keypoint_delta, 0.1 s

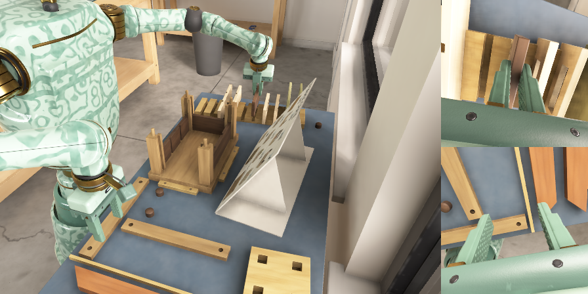R -232 527 435, 0 100 -1, -31 -1 -95, 56. L 151 588 1155, 5 98 21, 97 0 -24, 11. Base. Camera 682, 0 60 80, 100 0 0

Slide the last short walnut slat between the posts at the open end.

R500500500 L484465480493501498516500497
